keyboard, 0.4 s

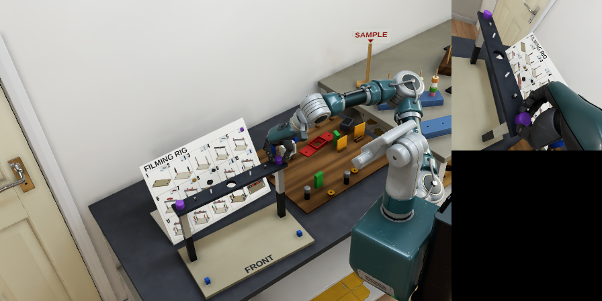R 56 1039 1189, -4 100 0, -96 -4 29, 16, tips 16 30 124, 24 61 125, 5 62 124, -10 43 56, -22 42 51. Base. Camera 2085, -7 64 77, 99 11 0

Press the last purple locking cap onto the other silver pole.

> d1 r6 x15
